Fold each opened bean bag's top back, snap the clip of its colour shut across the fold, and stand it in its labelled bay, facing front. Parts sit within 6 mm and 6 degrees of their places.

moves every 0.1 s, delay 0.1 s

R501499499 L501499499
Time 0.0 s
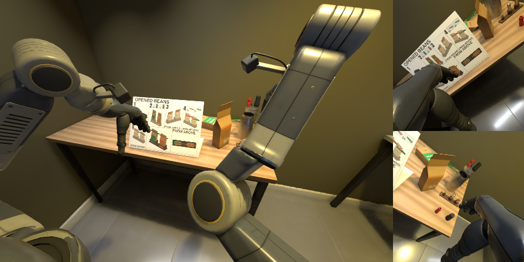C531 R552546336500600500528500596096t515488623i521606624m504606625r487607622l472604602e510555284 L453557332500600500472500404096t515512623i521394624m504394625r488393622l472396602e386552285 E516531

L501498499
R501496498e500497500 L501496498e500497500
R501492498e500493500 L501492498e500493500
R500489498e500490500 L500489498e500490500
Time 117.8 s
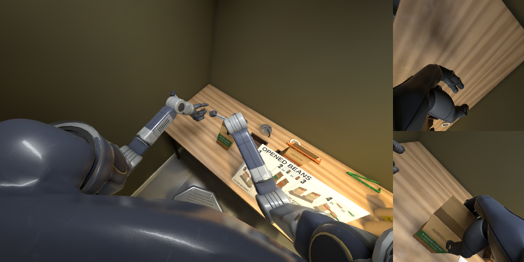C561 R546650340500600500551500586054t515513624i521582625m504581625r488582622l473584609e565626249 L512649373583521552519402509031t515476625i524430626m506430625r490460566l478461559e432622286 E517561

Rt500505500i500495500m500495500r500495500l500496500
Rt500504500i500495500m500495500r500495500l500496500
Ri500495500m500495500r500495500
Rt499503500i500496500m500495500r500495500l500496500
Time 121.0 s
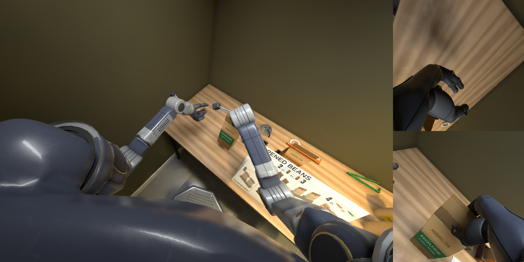C561 R550634339500600500551500586000t516541623i520552626m505549625r488545621l473549610e569622257 L512650373583521552519402509031t515476625i524430626m506430625r490460566l478461559e432622286 E517561

R540466498
R546473497
R549483497t503533481i499476488r500498499
R551493497500501500500e517498493
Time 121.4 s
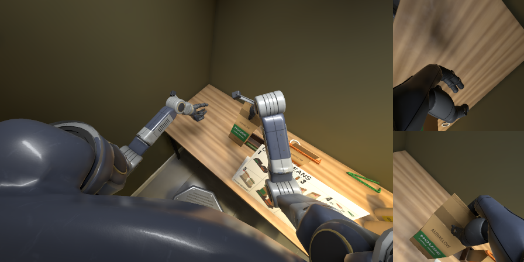C561 R568621339500600500551500586000t516541623i520552626m505549625r488545621l473549610e575620258 L512650373583521552519402509031t515476625i524430626m506430625r490460566l478461559e432622286 E517561

R550505498e514501488
R547515498e508504484
R540520498
R531520498
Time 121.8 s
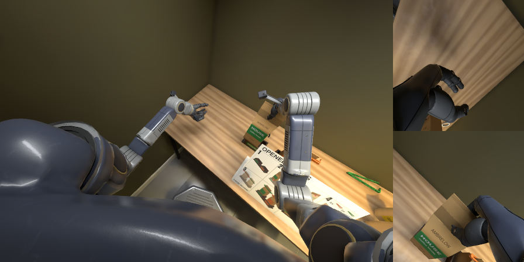C561 R590625338500600500551500586000t516541623i520552626m505549625r487545621l473549610e579621252 L512650373583521552519402509031t515476625i524430626m506430625r490460566l478461559e432622286 E517561

R520514498
hold
R500499499
hold
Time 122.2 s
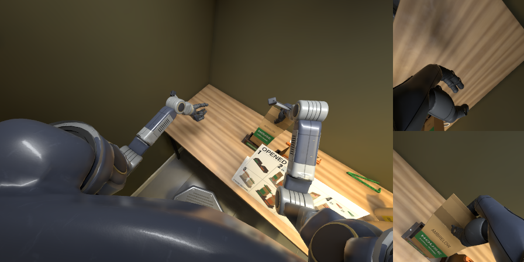C561 R597631338500600500551500586000t516541623i520552626m505549625r487545621l473549610e578622250 L512650373583521552519402509031t515476625i524430626m506430625r490460566l478461559e432622286 E517561

R499499499t502533482
R499499499501500500500
R500501499502499499500
R500502498503498498500
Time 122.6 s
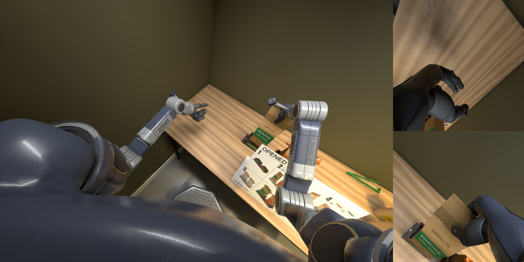C561 R597631338501600501551499586000t516541623i520552626m505549625r487545621l473549610e578622249 L512650373583521552519402509031t515476625i524430626m506430625r490460566l478461559e432622286 E517561

R499504498503496498500
R499504498504496498500
R500504499504497499500
R500503499503497499500
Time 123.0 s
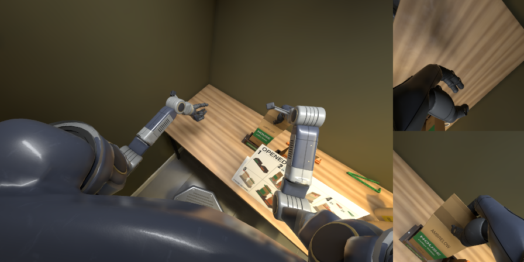C561 R597633338503600506547493588000t516541623i520552626m505549625r487545621l473549610e575624245 L512650373583521552519402509031t515476625i524430626m506430625r490460566l478461559e432622286 E517561

hold
hold
hold
R499499499
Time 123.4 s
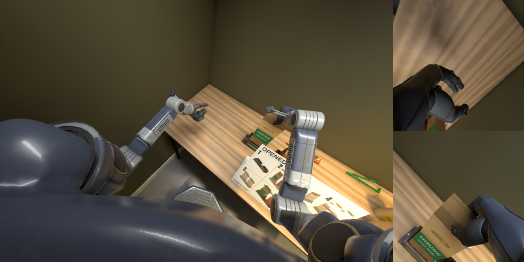C561 R597634339503600508545492589000t516541623i520552626m505549625r487545621l473549610e574625244 L512650373583521552519402509031t515476625i524430626m506430625r490460566l478461559e432622286 E517561

R500500499
R500501499t501533482m500489494
R500502499
R500503499
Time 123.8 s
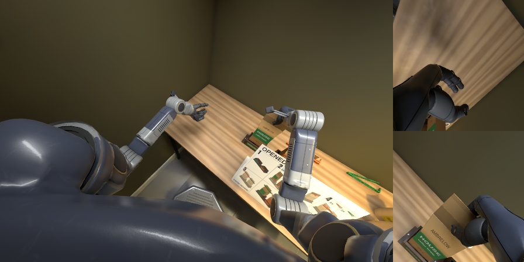C561 R597635339503600508545491589000t516541623i520552626m503548625r487545621l473549610e574625244 L512650373583521552519402509031t515476625i524430626m506430625r490460566l478461559e432622286 E517561

R499504499m502492496r501498499
R499506499
R499507499
R500506499
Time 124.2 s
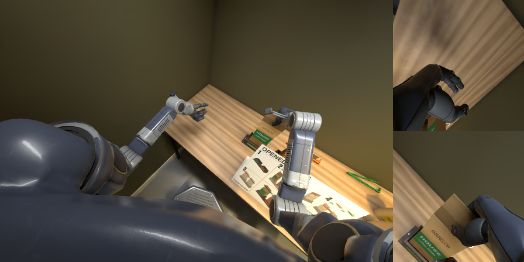C561 R597638339503600508545492589000t516541623i520552626m502548625r488545621l473549610e573626243 L512650373583521552519402509031t515476625i524430626m506430625r490460566l478461559e432622286 E517561

R500505498
hold
R499500499
Rt500533482i498476487m503492495
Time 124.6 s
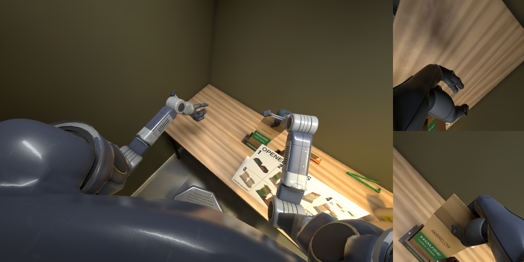C561 R597640339503600508545492589000t516541623i520552626m502548625r488545621l473549610e572626242 L512650373583521552519402509031t515476625i524430626m506430625r490460566l478461559e432622286 E517561

hold
hold
Ri497477488m501490494
R500502498
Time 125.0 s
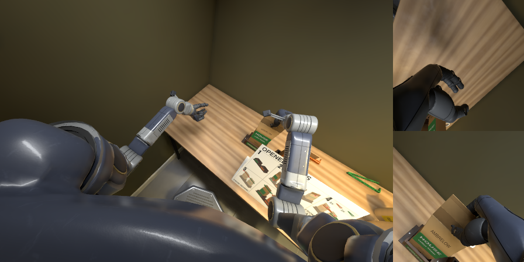C561 R597640339503600508545492589000t516541624i522552626m505549625r488546621l473549610e572626242 L512650373583521552519402509031t515476625i524430626m506430625r490460566l478461559e432622286 E517561

R500508497500502500500
R500513497
R499515498501502500500
R499514498
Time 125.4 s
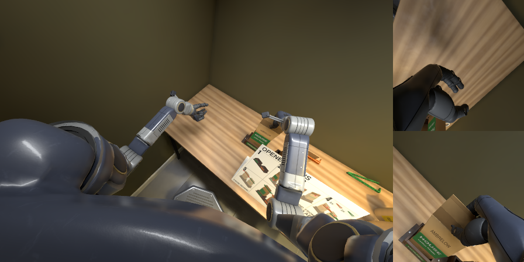C561 R597644338504600508546492588000t516541624i522552626m505549625r488546622l473549610e570627240 L512650373583521552519402509031t515476625i524430626m506430625r490460566l478461559e432622286 E517561

R499510498500501500500
R500506499
hold
hold
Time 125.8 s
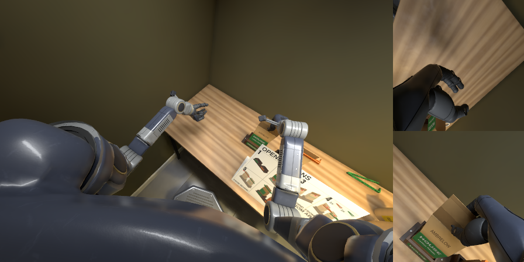C561 R597649338504600508548491587000t516541624i522552626m505549625r488546622l473549610e569627239 L512650373583521552519402509031t515476625i524430626m506430625r490460566l478461559e432622286 E517561

hold
R500500498t499518493i498488495m500495497r500499499
Rt499500500i500499500m500499500r500499500
Rt500499500i500501500m500501500r500502500l500502500
R500500499t500498500i501502500m500503500r500503500l500503500
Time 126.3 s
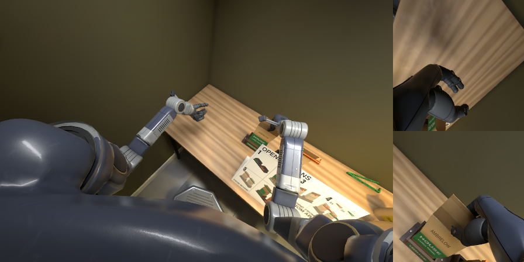C561 R597649338504600508548491587000t516539624i521553626m505550626r487546622l473550610e569627239 L512650373583521552519402509031t515476625i524430626m506430625r490460566l478461559e432622286 E517561

Rt500497499i500504499m500504499r500505500l500504500
Rt499493500i500512501m500511500r500510500l500512500
Rt499482500i500515500m500515500r500520501l500519500
Rt499481500i500517499m500518500r500523501l500518500
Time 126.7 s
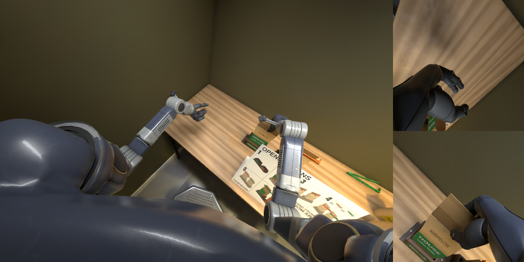C561 R597649338504600508548491587017t515530624i522564626m505561625r487558622l473562610e569627239 L512650373583521552519402509031t515476625i524430626m506430625r490460566l478461559e432622286 E517561

Rt500489500m499514500r500515500
Rr500508499l500508499
hold
hold
